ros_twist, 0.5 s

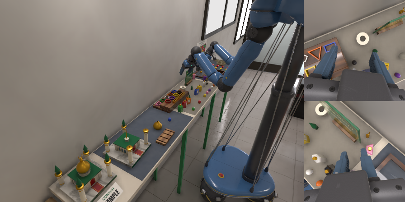R 544 -322 146, 35 46 -81, 79 -61 -1, 27. L 549 -7 189, 42 -27 -87, -54 -84 -1, 68. Base. Camera -18 1337 754, 48 -72 -50, -84 -55 -1

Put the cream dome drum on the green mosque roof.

right_twist: {linear: {x: 0.108, y: -0.013, z: -0.075}, angular: {x: 0.08, y: -0.09, z: 0.58}}
right_gripper: {position: 0.027}
left_twist: {linear: {x: 0.062, y: -0.120, z: -0.167}, angular: {x: 0.02, y: 0.00, z: -0.26}}
left_gripper: {position: 0.068}
cmd_vel: {linear: {x: 0.000, y: 0.000}, angular: {z: 0.000}}
